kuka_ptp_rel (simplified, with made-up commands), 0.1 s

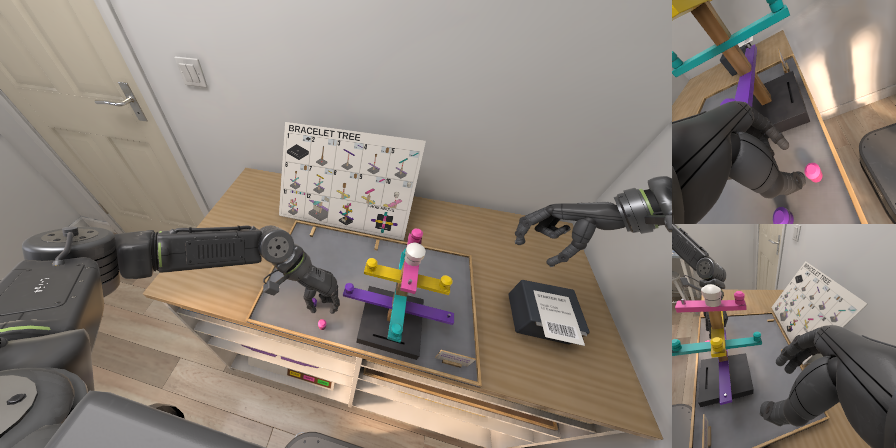R joints 104 63 -112 90 141 -60 -31, 493 -240 298, -38 32 -87, 65 76 0, 41, tips 12 12 104, 20 66 105, 6 66 105, -8 34 55, -18 33 50. L joints 56 52 -87 102 100 -46 -38, 395 121 75, -25 -6 -97, -22 98 0, 18, tips 13 -18 104, 13 -61 105, 5 -37 62, -8 -34 55, -18 -33 50. Torso joints 805. Base. Camera 131 20 674, 65 17 -74, 26 -97 0

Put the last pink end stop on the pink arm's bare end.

R: GRIP(41.1)
L: PTP_REL {A1 -1.05, A2 -0.36, A3 -0.18, A4 -0.76, A5 -0.28, A6 0.78, A7 -0.80}
L: GRIP(18.0)
